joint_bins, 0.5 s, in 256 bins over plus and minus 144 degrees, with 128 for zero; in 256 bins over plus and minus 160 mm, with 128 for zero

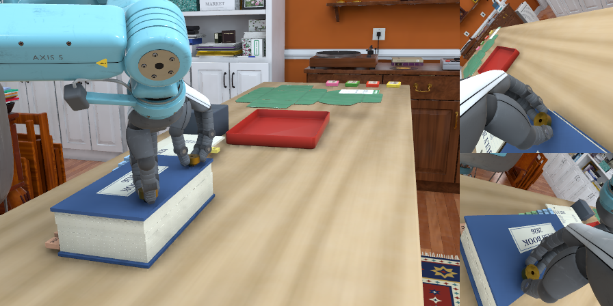R joints 99 13 -91 44 128 -88 -91, 570 -79 89, 0 1 -100, -51 86 1, 17, tips 14 31 124, 24 64 126, 6 62 125. L joints 113 1 -114 72 86 -100 137, 567 81 90, 0 0 -100, -33 -94 0, 17, tips 16 -30 124, 24 -61 125, 6 -63 125. Torso joints 252. Base. Camera 865 -625 309, -30 91 -27, 95 31 -2

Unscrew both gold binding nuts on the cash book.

128 128 128 128 128 128 128 69 127 116 131 129 138 130 128 136 129 128 128 128 128 128 128 128 69 127 143 131 129 117 130 128 118 130 128 128 128 128
